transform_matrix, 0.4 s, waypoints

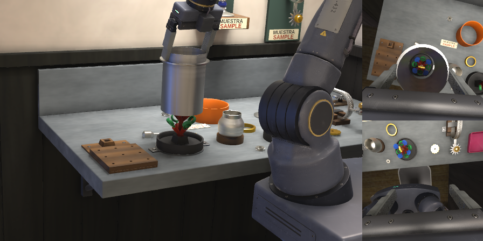R 307 -133 327, 0 0 -100, 0 -100 0, 110. L 428 243 238, 34 5 -94, 14 -99 0, 100. Base. Camera -792 911 499, 84 -46 -29, -46 -88 6
right matrix: 1.000 0.000 -0.002 0.307 0.000 -1.000 -0.001 -0.133 -0.002 0.001 -1.000 0.327; gripper: 0.110
left matrix: 0.930 0.138 0.341 0.428 0.130 -0.990 0.048 0.243 0.344 0.000 -0.939 0.238; gripper: 0.100
base: 0.000 0.000 0.000

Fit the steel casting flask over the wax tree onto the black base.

right matrix: 1.000 0.000 -0.001 0.306 0.000 -1.000 -0.001 -0.133 -0.001 0.001 -1.000 0.327
left matrix: 0.930 0.147 0.337 0.428 0.137 -0.989 0.051 0.243 0.341 -0.001 -0.940 0.178; gripper: 0.090
